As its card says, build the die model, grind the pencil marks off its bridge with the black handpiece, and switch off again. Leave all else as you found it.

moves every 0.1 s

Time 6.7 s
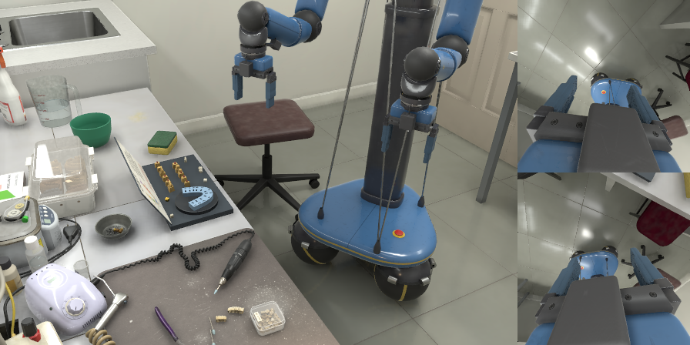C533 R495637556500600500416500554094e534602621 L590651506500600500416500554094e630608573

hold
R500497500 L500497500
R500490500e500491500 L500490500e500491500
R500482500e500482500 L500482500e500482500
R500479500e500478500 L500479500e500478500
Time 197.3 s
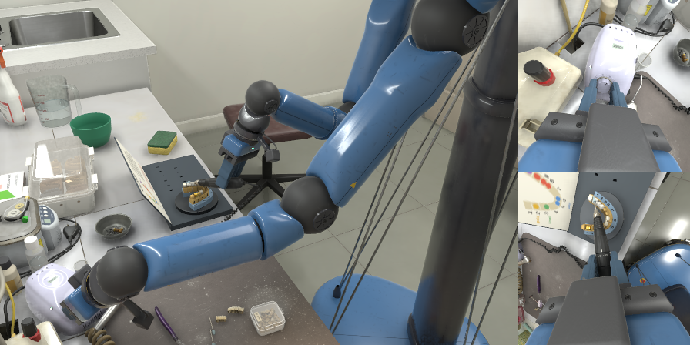C533 R478657484461592496552525582026e559638529 L415669401443572539551495586027e520620412

hold
hold
R500500501
hold
R501500500
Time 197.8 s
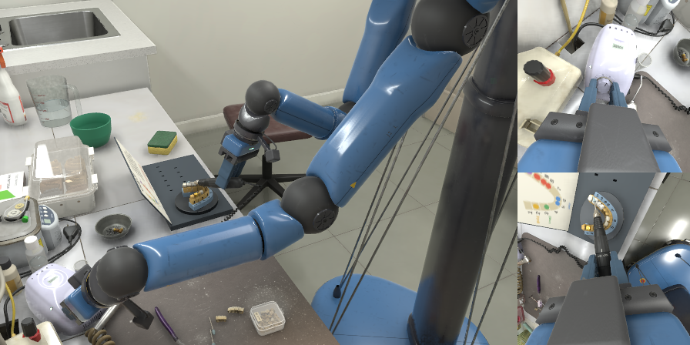C533 R478657484461592496552525582026e559638529 L415669401443572539551495586027e520620412

hold
R500500500
hold
hold
R500497501
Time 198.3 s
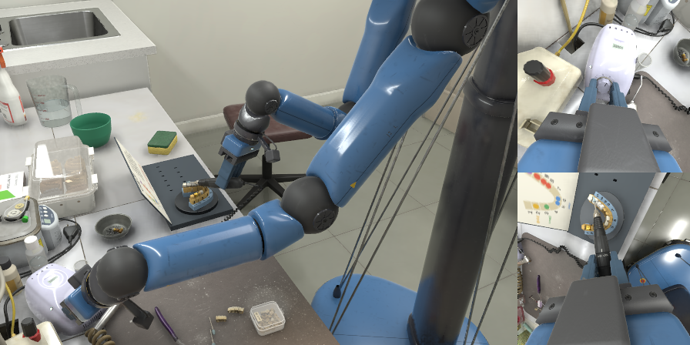C533 R478657484461592496552525582026e559638529 L415669401443572539551495586027e520620412

R500494501
R500491500
R500490500
R500493500
R500496501
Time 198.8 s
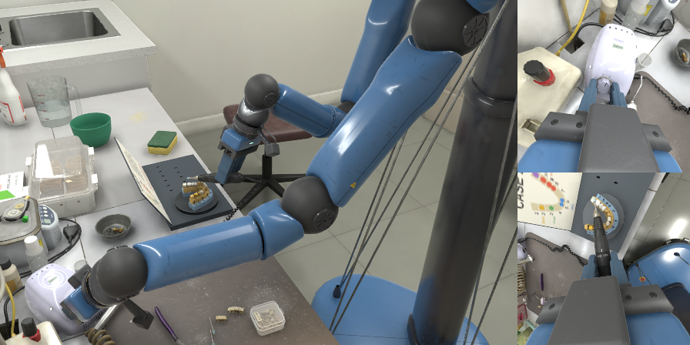C533 R478654484462592496552525582026e558637528 L415669401443572539551495586027e520620412

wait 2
R500499500
hold
L499499500501499500500
L499499500503495499500
L500499501506489497500
L499499501510481494500
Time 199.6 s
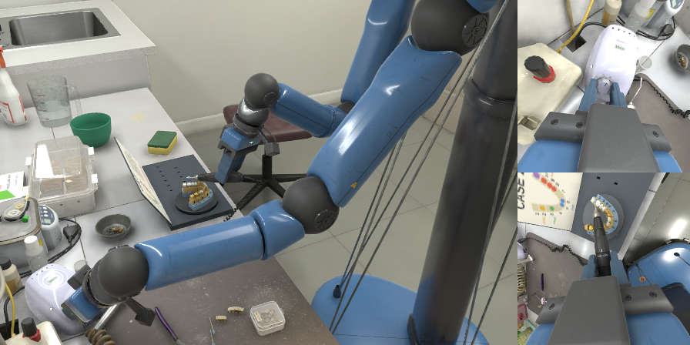C533 R478654484462592496552525582026e558637528 L415669401442572538547492588027e521621413

L499499501514474491500
L499499500518467488500
L499499500520462486500
L499499500522459485500
L499500500523457484500
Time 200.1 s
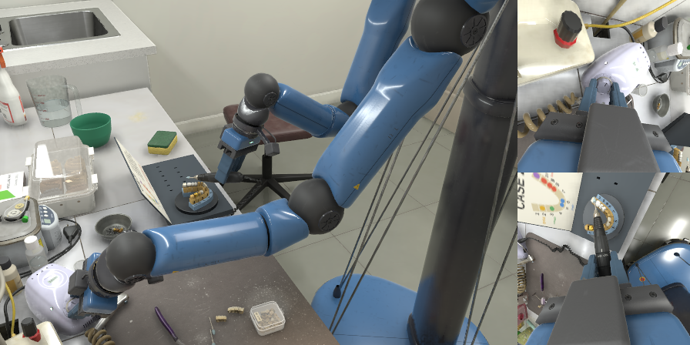C533 R478654484462592496552525582026e558637528 L415669401440575527489459591027e524624417

L499499500523456484500
L499500500523456484500
L499500500523456484500
L499500500523457484500
L499500500523458484500
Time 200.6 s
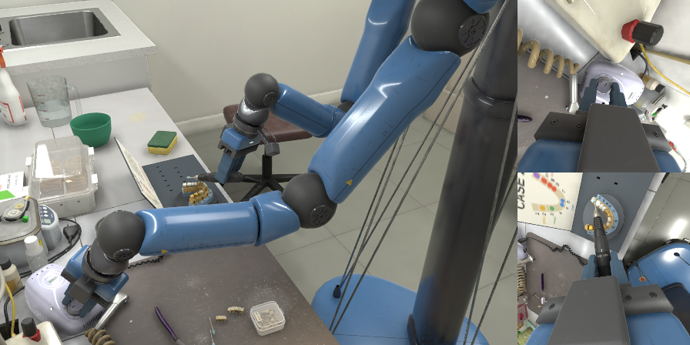C533 R478654484462592496552525582026e558637528 L415669401447584516421445529027e520622419

L499500500522460485500
R500499500 L499500500519464486500
L499500500517469488500
L500500500514474490500
L500500500511479492500
